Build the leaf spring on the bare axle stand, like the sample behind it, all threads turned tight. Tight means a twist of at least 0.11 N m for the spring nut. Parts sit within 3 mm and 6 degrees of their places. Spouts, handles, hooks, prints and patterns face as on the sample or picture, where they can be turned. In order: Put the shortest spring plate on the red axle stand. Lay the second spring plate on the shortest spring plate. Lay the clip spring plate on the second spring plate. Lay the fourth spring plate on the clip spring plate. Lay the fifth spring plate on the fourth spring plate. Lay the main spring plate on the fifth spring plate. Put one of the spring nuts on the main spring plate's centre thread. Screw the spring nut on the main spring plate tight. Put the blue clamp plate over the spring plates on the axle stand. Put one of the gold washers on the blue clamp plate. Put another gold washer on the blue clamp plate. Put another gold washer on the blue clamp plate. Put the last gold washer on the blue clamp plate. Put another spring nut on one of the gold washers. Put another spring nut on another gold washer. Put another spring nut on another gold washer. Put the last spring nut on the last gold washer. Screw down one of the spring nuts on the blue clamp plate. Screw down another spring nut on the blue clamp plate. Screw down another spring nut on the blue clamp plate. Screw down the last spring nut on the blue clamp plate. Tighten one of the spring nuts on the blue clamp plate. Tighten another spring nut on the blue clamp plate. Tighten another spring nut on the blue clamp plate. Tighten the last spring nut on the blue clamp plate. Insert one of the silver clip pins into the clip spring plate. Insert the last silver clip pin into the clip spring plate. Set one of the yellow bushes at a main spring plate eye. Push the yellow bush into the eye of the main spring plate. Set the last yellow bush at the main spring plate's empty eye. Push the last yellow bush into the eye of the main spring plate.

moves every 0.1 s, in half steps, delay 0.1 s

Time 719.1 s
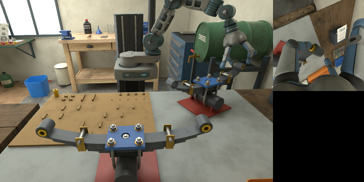C528 R634569463530590469537459417066t500457657i624500638m500542658r376500638e554496520

R503474498526496514500
R500480496518498510500
R496488498510498505500
R498496501
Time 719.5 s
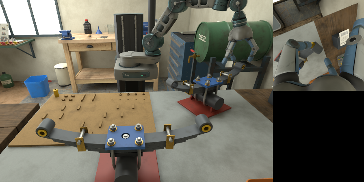C528 R634564462522597486542478412066t500457657i624500638m500542658r376500638e558501510

hold
hold
hold
hold
R501512502495500496500
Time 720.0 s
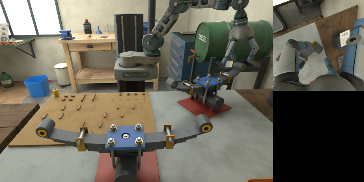C528 R634564462521597488543480412066t500457657i624500638m500542658r376500638e558501508

R499522503488502493500
R498526504487502494500
R497524502490502495500
R497524499
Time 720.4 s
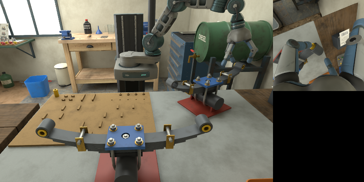C528 R634567463525595482541473413066t500457657i624500638m500542658r376500638e557499513

R498520501
R501512502
hold
hold
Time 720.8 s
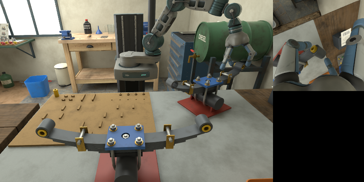C528 R634572463526594480540470413066t500457657i624500638m500542658r376500638e556499514

hold
Rt500504500m500495500
hold
Rt500504500m500495500
Rt500504500m500495500
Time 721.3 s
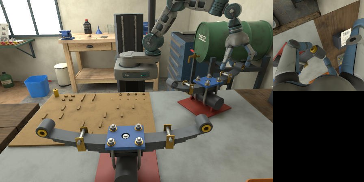C528 R634572463526594480540470413059t500461657i624500638m500539658r376500638e556499514

Rt500504500m500495500
Rt500504500m500495500
Rt500504500m500495500
Rt500504500m500495500
